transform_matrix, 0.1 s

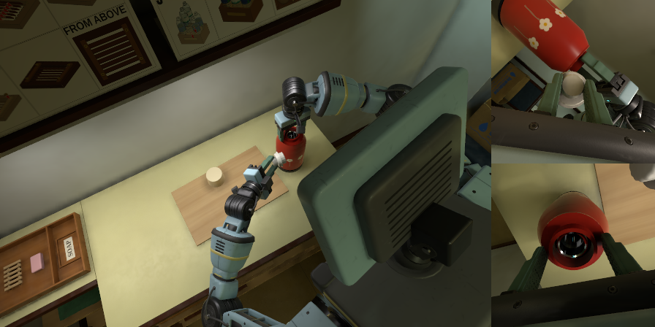R 578 -159 1008, -1 0 -100, 23 97 0, 75. L 530 -23 1013, 34 -91 -25, 50 -5 87, 30. Base. Camera 177 263 1853, 43 -23 -87, -62 -78 -10
right matrix: -0.972 0.234 -0.010 0.578 0.234 0.972 0.002 -0.159 0.011 0.000 -1.000 1.008; gripper: 0.075
left matrix: 0.799 0.495 0.341 0.530 0.417 -0.049 -0.908 -0.023 -0.433 0.867 -0.245 1.013; gripper: 0.030
base: 0.000 0.000 0.000

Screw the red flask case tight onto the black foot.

right matrix: -0.974 -0.225 -0.010 0.578 -0.224 0.974 -0.003 -0.159 0.011 0.000 -1.000 1.008
left matrix: 0.751 0.594 0.289 0.514 0.358 0.003 -0.934 -0.028 -0.555 0.805 -0.210 1.026; gripper: 0.000
